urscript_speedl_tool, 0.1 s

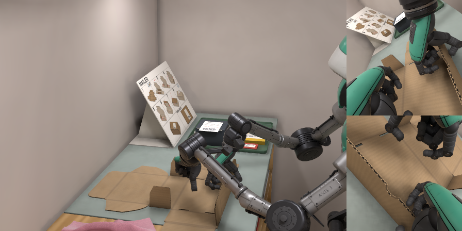R 166 729 1485, 32 95 -1, -95 32 3, 24, tips 18 18 106, 17 72 106, 6 43 74, -10 40 66, -21 39 60. L 53 683 1420, -2 99 14, 5 14 -99, 28, tips 17 -17 106, 16 -78 108, 6 -44 74, -10 -40 66, -22 -39 59. Base. Camera 736, 0 31 95, 100 1 0

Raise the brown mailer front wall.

speedl(in_tool([0.000, 0.000, 0.000, 0.00, 0.00, 0.00]), a=5) # right
rq_move(178) # right
set_thumb([0.000, 0.000, 0.000]) # right
set_index([0.000, 0.014, -0.001]) # right
set_middle([0.000, 0.000, 0.000]) # right
set_ring([0.000, 0.000, 0.000]) # right
set_little([0.000, 0.000, 0.000]) # right
speedl(in_tool([0.032, 0.121, -0.146, 0.58, -0.01, 0.11]), a=5) # left
rq_move(182) # left
set_thumb([0.000, 0.000, 0.000]) # left
set_index([0.000, 0.000, 0.000]) # left
set_middle([0.000, 0.000, 0.000]) # left
set_ring([0.000, 0.000, 0.000]) # left
set_little([0.000, 0.000, 0.000]) # left
set_base([0.000, 0.000, 0.00])
